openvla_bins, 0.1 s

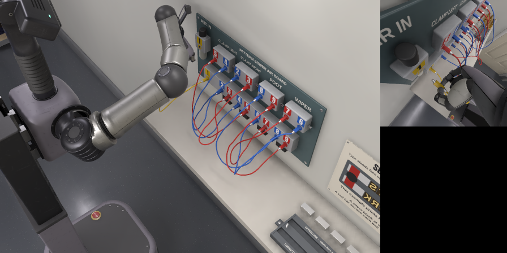R -12 -251 1505, -2 11 99, 57 82 -9, 1, tips 15 29 91, 16 46 93, 5 39 52, -9 37 46. Base. Camera 1269, -4 -63 -77

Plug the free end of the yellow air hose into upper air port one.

128 128 128 128 128 128 0 128 128 128 128 128 128 128 128 128 128 128 128 128 128 128
